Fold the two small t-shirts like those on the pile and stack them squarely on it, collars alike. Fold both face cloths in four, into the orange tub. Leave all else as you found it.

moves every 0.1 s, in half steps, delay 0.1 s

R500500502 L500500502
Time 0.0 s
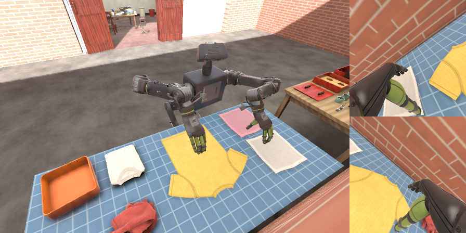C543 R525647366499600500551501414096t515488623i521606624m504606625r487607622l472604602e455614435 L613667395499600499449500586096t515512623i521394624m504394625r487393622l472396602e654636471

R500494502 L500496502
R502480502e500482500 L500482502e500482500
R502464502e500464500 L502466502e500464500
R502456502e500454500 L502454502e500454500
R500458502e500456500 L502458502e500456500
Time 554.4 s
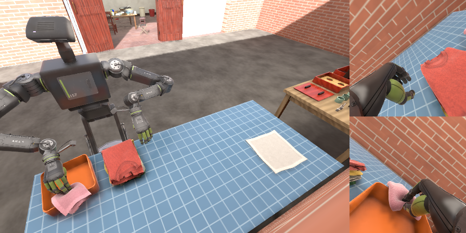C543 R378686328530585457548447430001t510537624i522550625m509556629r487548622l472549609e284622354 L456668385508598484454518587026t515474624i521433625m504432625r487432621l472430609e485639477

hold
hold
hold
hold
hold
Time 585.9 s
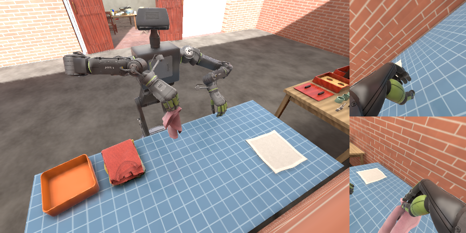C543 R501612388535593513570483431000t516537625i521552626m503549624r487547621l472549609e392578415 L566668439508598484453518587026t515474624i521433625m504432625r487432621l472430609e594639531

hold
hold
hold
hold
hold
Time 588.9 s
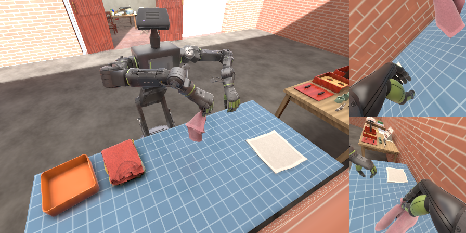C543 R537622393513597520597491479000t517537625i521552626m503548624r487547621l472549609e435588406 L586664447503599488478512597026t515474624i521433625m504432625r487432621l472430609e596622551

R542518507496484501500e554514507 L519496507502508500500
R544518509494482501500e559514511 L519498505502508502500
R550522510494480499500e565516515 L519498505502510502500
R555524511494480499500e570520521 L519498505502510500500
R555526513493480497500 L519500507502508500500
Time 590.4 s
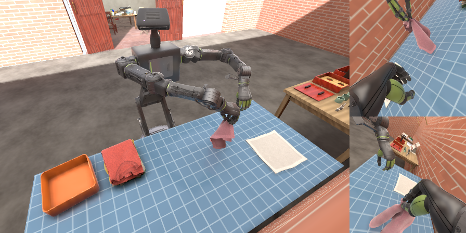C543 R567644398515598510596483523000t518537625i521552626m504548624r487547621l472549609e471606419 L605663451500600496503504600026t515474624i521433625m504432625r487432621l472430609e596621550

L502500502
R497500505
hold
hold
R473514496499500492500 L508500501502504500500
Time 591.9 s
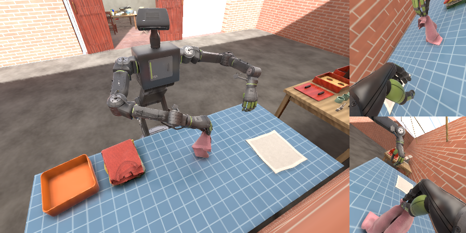C543 R539661395541591511587458524000t518537624i521552626m503548624r487547621l472549609e428625403 L612663449500600500520500598026t515474624i521433625m504432625r487432621l472430609e597625542

R455532495503498491500e456532505 L492500487500508500500
R455532495503500491500 L490500488500508500500
R455532495503500491500 L488502488500506500500
R455530495503500493500 L486502488500506500500
R455532495503500495500 L484504487500506500500
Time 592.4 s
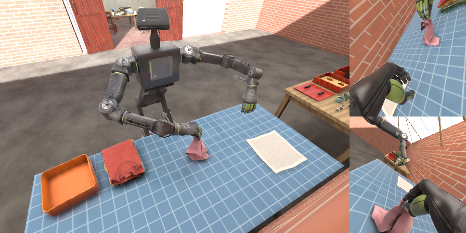C543 R528669393547587513584451523000t518537624i521552626m503548624r487547621l472549609e416634405 L609664445500600500527500596026t515474624i521433625m504432625r487432621l472430609e597627538

R457530495501500494500 L479506485
R459528497501498494500 L479506485500504500500
R459528497 L479506485
R459528497502500498500 L479506485500504498500
R459528497501500496500 L480504487498504498500
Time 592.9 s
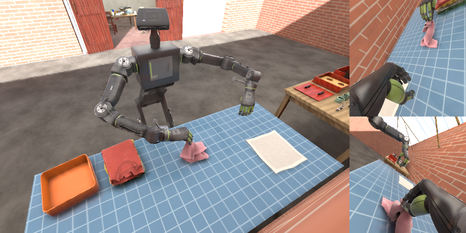C543 R517677392551585514582447523000t518537624i521552626m503548624r487547621l472549609e407641409 L604665440500600501531499595026t515474624i521433625m504432625r487432621l472430609e597629534

R459526497e473510511 L480504487498504500500
R461526498502500498500 L480506487500504500500
R463526498 L482506487500504500500
R463526498500500498500 L484504488500504500500
R463522496500500498500 L484502488500504500500
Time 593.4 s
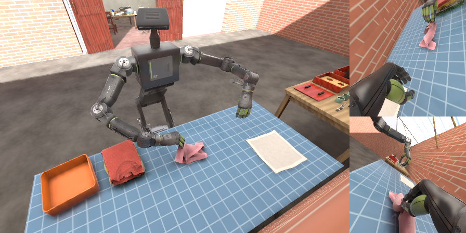C543 R507683391553583515581445522000t518538624i521552626m503548624r487547621l472549609e399645413 L600666437500600500535500594026t515474624i521433625m504432625r487432621l472430609e597630531

R463524498500500498500 L484504488500504500500e500498488
R465524498500500498500 L486504490500504500500
R465522498502500498500 L486504490
R467522499 L484504490500504500500
R469522499 L484504490
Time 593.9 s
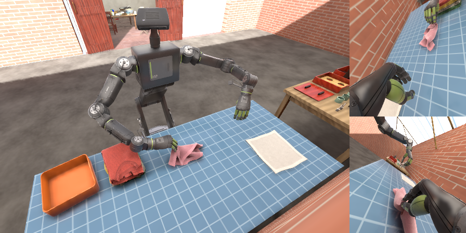C543 R498689390554582516580443521000t518538624i521553626m503548624r487547621l472549609e394648416 L596667433500600500538500592026t515474624i521433625m504432625r487432621l472430609e596631527

R469520499500500498500 L486504490500502500500
R469518499 L486504490500504500500
R469520499 L488504492
R471518499e487498504 L488504492500502500500
R476516500 L488502492498502500500
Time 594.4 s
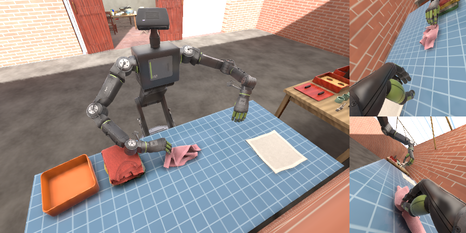C543 R490695389555582515579443521000t518538624i521553626m503548624r487547621l472549609e390649419 L593668430500600501540499591026t515474624i521433625m504432625r487432621l472430609e596632524

R486510500
hold
L498502502
hold
R498500500
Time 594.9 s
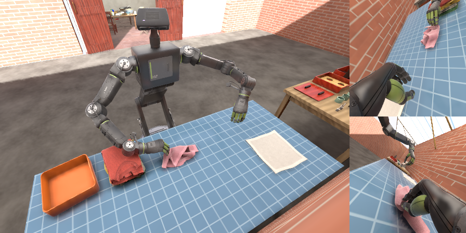C543 R488696389555582516579443521000t518538624i521553626m503548624r487547621l472549609e389649419 L592668430500600500541500591026t515474624i521433625m504432625r487432621l472430609e596633524

hold
L500500502
hold
L500500502
L500500502
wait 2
Rt501528487i498481491m501496497r500502501l500502500
R498500502498500502500t499512495i500497498m501506500r500511501l499508501
R498498500t497493500i500510500m501513501r499516501l499519501
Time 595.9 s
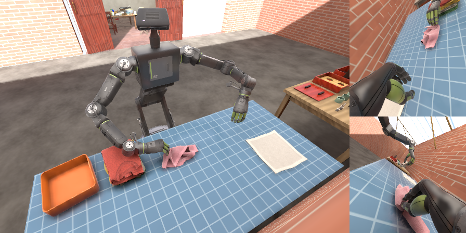C543 R488696389555582515580443522000t518538624i522554627m504550624r487550622l472552610e389649419 L592668430500600500541500591026t515474624i521433625m504432625r487432621l472430609e596633524

Rt497486501i499515499m500516501r500516500l500520500
R498498500500500502500t497483501i499513499m500515501r501509499
Rt499490500i499509499m500510500r501508499l501506499
R496498501498498502500t500497500i500503500
R496496501498498502500m500501500
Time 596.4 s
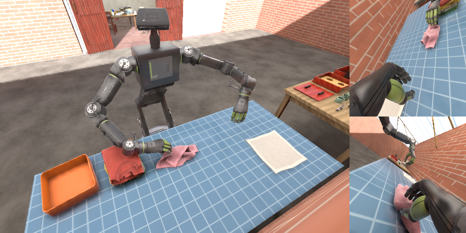C543 R487695389553584515580445522031t515523624i521570625m504569625r488568621l472572609e389648419 L592668430500600500541500591026t515474624i521433625m504432625r487432621l472430609e596633524

R494484499497500507500t500501500
R491470497497500509500
R489464496498500511500
R487466496498500511500
R492480499
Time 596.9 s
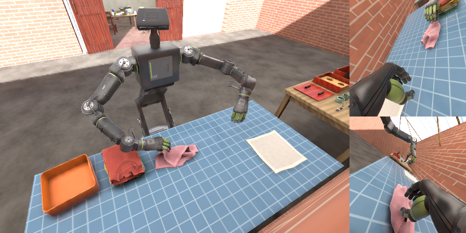C543 R485688387546588513584452524030t515524624i521570626m504569625r488569621l472572609e386642417 L592668430500600500541500591026t515474624i521433625m504432625r487432621l472430609e596633524

R496494501498500502500
R500500502
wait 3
R500500502
hold
hold
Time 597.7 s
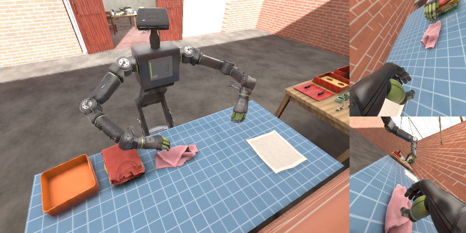C543 R485687387545588513585453524030t515524624i521570626m504569625r488569621l472572609e386641417 L592668430500600500541500591026t515474624i521433625m504432625r487432621l472430609e596633524

hold
R496490499499502504500t500490500i500510500m500510500r500511500l501509500 L482496491500504500500t500512500i500488500m500488500r500488500l501491500
R491478495499504508500 L464490478500508500500
R489472494498504511500r500508500l500508500 L453488471500510500500r500491500l501492500
R487472494498504511500 L450490470500512500500l500495500
R485472494498504511500e489466494 L448490468500512498500
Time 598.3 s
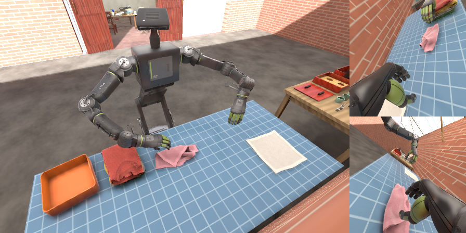C543 R483683386540591510588459523049t515515624i521579626m504579625r488580621l473581609e384636416 L585666425500600500546500589049t515485624i521421625m504421625r487420621l473420609e594634517

R485472492498504512500 L446490466500512498500
R482470491496504513500 L441492465500512500500
R482468491498504511500 L439494462500512500500
R480468489498506511500 L439494460500512500500e483496448
R480470489498506511500 L435496460500514500500
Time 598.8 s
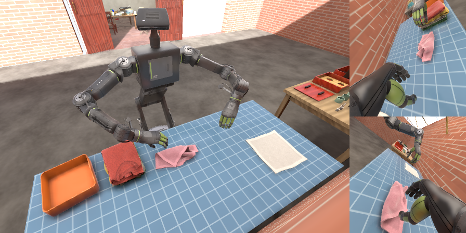C543 R478674383530595507593469519050t515514624i521579626m504579625r488580621l472582610e381628415 L569664414501600500556499583050t515485624i521421625m504420625r487420621l473418609e591634503

R478472488498506511500 L433496461500514500500
R475472486498506511500 L431498461500514500500
R475472484500506510500 L430502459498514500500
R475474482499506508500 L430506459498514500500
R474476478499508506500 L430508457500516500500
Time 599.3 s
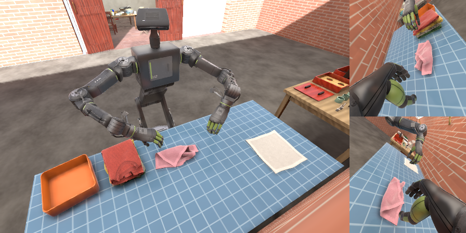C543 R472667378521598504597479514050t515514624i521579626m504579625r488580621l472582610e379623415 L551664403500600500567499574050t515485624i521421625m504420625r487420621l473418609e582635488

R474476476499508506500 L428510457500516500500
R472478476499506508500 L428514459498514500500
R474478476499506508500 L431516461498514500500
R476478476499506506500 L433516463498514500500
R476478478499506506500 L435516462498512500500e450492456
